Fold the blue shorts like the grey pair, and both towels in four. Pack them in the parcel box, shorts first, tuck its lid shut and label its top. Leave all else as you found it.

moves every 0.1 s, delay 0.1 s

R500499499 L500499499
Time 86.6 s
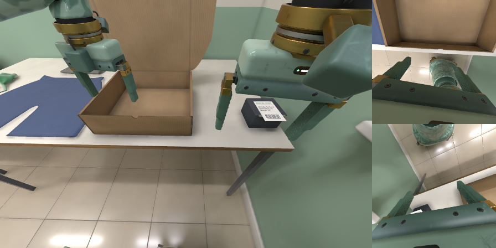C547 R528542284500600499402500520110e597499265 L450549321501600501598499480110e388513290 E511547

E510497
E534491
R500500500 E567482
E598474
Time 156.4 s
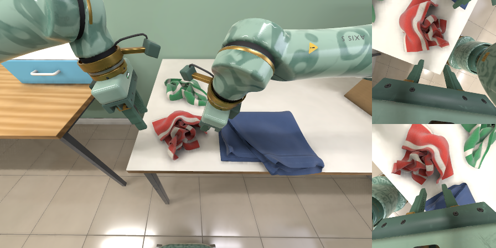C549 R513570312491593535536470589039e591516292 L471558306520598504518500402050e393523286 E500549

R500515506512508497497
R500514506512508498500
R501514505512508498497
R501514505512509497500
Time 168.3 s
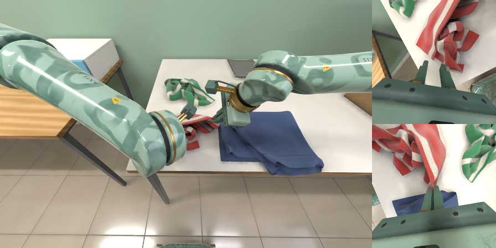C549 R524578322475590535502464593003e606518282 L481579307488579560550557435030e423512296 E500549

L500499499
hold
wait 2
L499505506500502504500e499509504
L497511512499505508500
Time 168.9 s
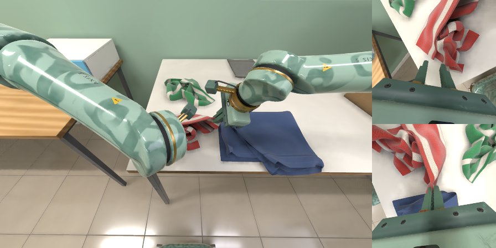C549 R524578322475590535502464593003e606518282 L481579307488579560550557435030e423512296 E500549

L497513514498506510500
L497511512499506510500
L497510510499506510500
L497510508499506510500
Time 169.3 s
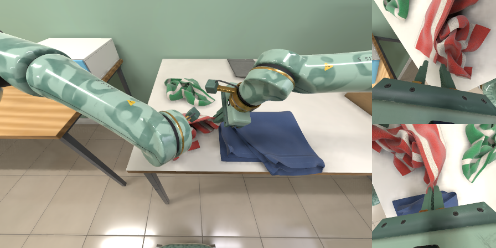C549 R524578322475590535502464593003e606518282 L480583312482578560536562430030e424517298 E500549

L498510505
L499509503500501502500
L499507502
L499505503
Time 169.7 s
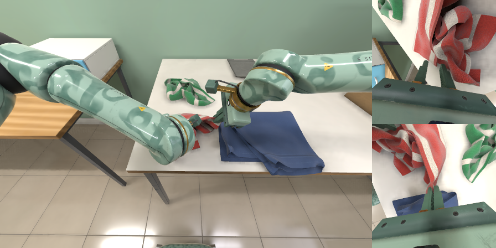C549 R524578322475590535502464593003e606518282 L479588315477577560526564428030e426521299 E500549

L498502504
L498501504
L498500504
L498499505
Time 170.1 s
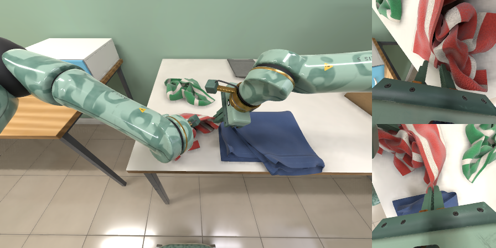C549 R524578322475590535502464593003e606518282 L478590317477577560526564428030e425523299 E500549

L497499506
L497499506
hold
L500499501
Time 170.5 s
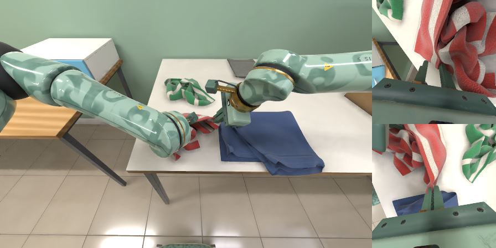C549 R524578322475590535502464593003e607518282 L477590320477577560526564427030e422524299 E500549

hold
hold
hold
L500501501495500497500
L499501502489500495500
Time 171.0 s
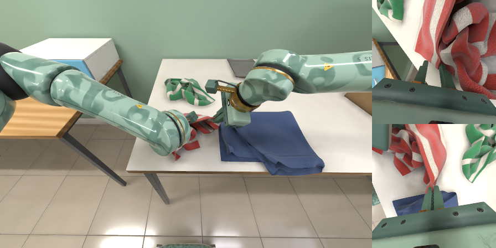C549 R524578322475590535502464593003e606518282 L477590320477577560526564428030e422524299 E500549

L498502502486500495500
L499501501486500495500
L500501500486500495500e486512497
L501501499487500495494
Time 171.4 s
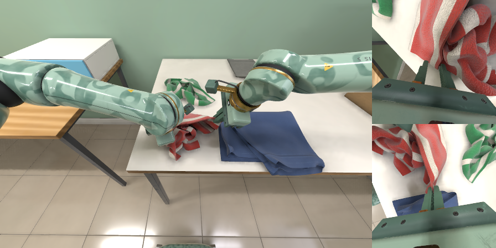C549 R524578322475590535502464593003e606518282 L477590321483588544530547417030e415528298 E500549

L501501498492500497500
L500500498498500499495
L500500497
L501501496500500500495
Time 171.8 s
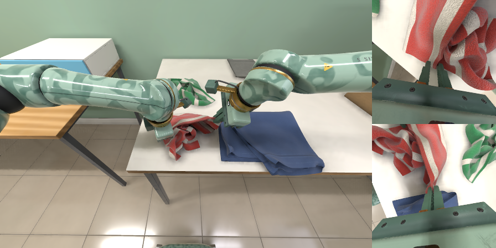C549 R524578322475590535502464593003e606518282 L477591321488594532532535412019e412531297 E500549

L501501496
L501501496500500500496
L501500496
L501500497500500500497
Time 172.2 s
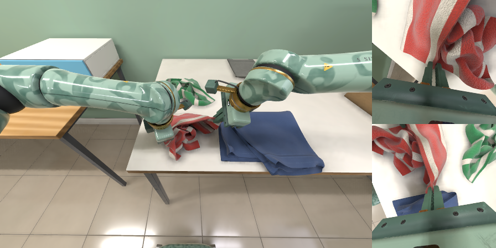C549 R524578322475590535502464593003e606518282 L477592319488594532532535412009e412531297 E500549

L501500497
L501501498500500500503
L500500499
hold
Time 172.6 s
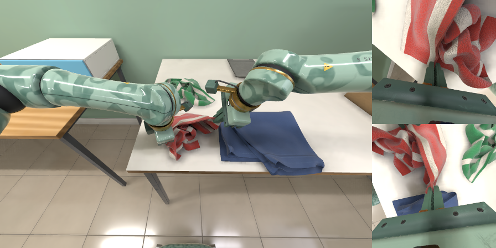C549 R524578322475590535502464593003e606518282 L478592318488594532532535412004e413530298 E500549

L500499499500500500495
hold
hold
hold
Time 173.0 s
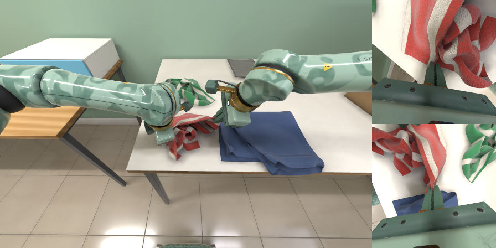C549 R524578322475590535502464593003e606518282 L478592318488594532532535412003e413530298 E500549

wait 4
R499495498500500499500 L496487500501505499500
R497490497501500498500 L493475501502510497500
R495486496 L492470500502513497500
R496486497501500498500 L493471500502513497500
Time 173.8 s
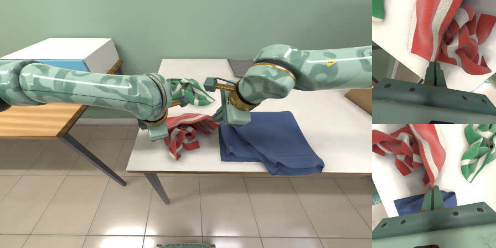C549 R523575321476590536501463593003e606516282 L476585318494593535524535410003e409529296 E500549

R497485498501499498500 L494471501502513497500
R497483499501500498500 L494470502502512498500
R497482499501500498500 L495470501502512498500
R498481499501500498500 L496470501502512497500
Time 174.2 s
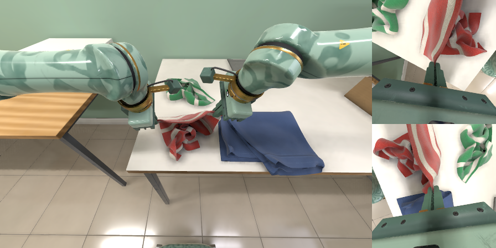C549 R522568321479590537500462592003e604512282 L473572319504592538508538408003e400526291 E500549

R499479500502500499500 L497469502503508497500
R499476501503500500500 L497469502504503498500
R500474502504500500500e498485493 L497468502504501499500
R500472502504500500500 L497468503503501499500
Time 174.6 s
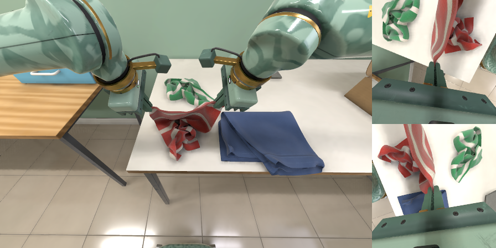C549 R521559321480589541500459591003e602507281 L471559320511590542500542409003e395522287 E500549

R499469502504500500500 L497467504504501498500
R499468503504500500500 L497467505504501498500e498490495
R499466503504500500500 L498467504504501499500e501488496
R499465503504500499500 L498467504504500499500e501487496
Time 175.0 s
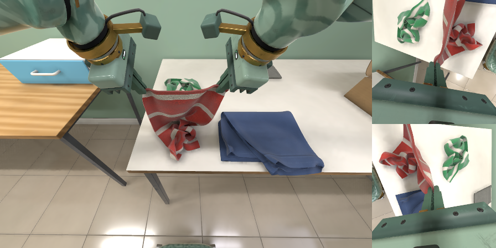C549 R521548322480587545500454589003e602501278 L470546321514588545500546411003e393516284 E500549

R500465503504500499500 L498467504504501499500
R499464504504500500500 L498467505504501498500
R500464504504500500500 L499466505504501498500
R500464503505500500500 L500467504504501498500
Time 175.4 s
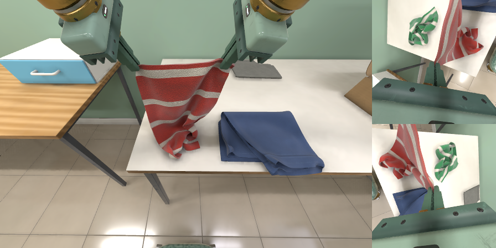C549 R520530324480584550499449586003e600494274 L469530324517585551500551414003e394510282 E500549

R500465503505500500500 L500467504505501498500
R500466503504500500500 L500467504505500499500
R500467504505500500500e495494498 L500467504505500499500
R500467504507500500500e496496499 L500467504506500500500
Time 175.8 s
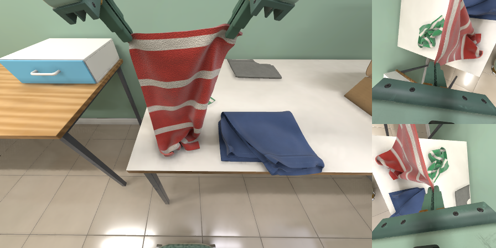C549 R520515326480581555499444583003e598489271 L469516326519581555501556417003e396505281 E500549

R500467504507500500500e495496500 L500467505507500500500
R500467504507500500500e494495499 L500467505508500500500
R500467504507500500500e494494498 L500467504508500500500
R500467504507500500500e493495500 L500467504507500500500
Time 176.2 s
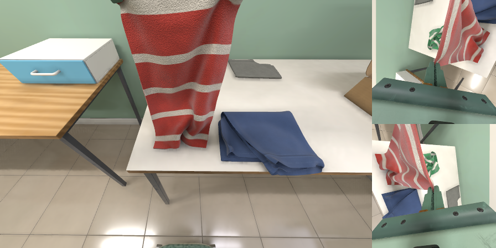C549 R520501328480575563499436577003e595487271 L469501328519575563500564423003e398499279 E500549

R500467504507500500500e493494499 L500467504507500500500
R500467505507501500500e492494499 L500467505507500500500
R500467505508501500500e491495500 L500466505508500500500
R500467504508500500500 L501467504508500500500
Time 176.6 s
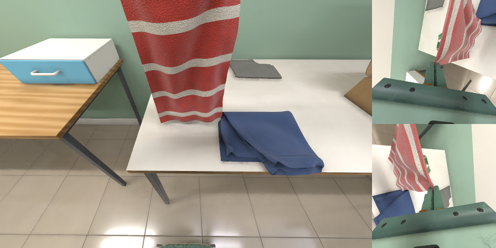C549 R520487330480569570499429570003e592484270 L469487330520569570500571430003e402494278 E500549

R500466504507500500500 L500467504507500500500
R500466504507500500500e489494500 L500467504507500500500
R500467504507500500500e490496502 L500467504508500500500
R500470505507500500500 L501470505507500500500
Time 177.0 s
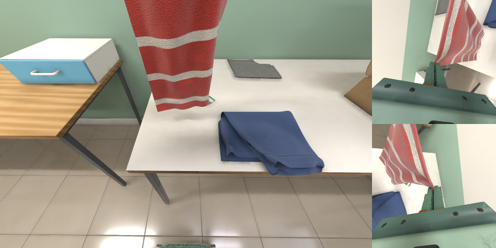C549 R520474332480562576499423563003e587481270 L469474332520562576500577436003e407489277 E500549

R500480502505500500500 L500481502
L500493500
R500499500
L500500500501500500500
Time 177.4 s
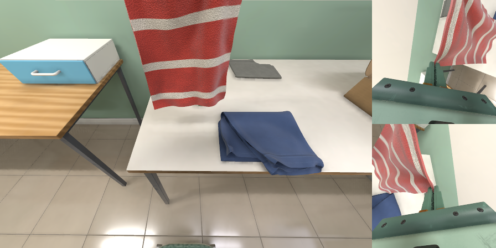C549 R520466333480557579499419558003e584479269 L469466333520558579500581441003e410487276 E500549

hold
L500499498
hold
hold
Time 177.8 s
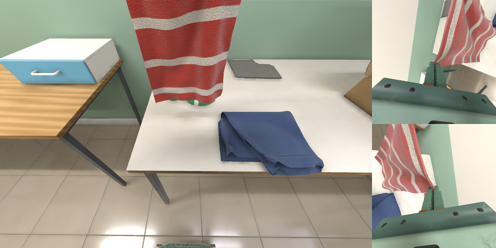C549 R520466333480557579499419558003e584479269 L469466333520557580500581442003e410487276 E500549

hold
hold
E500493
E500471
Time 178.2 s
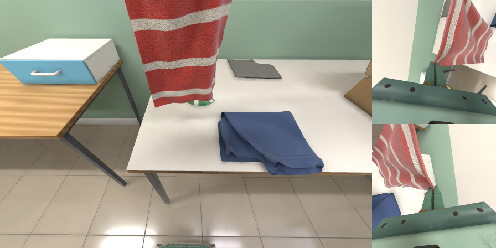C549 R520466333480557579499419558003e584479269 L469466333520557580500581442003e410487276 E500549

E500439
E500413
E500404
E500418
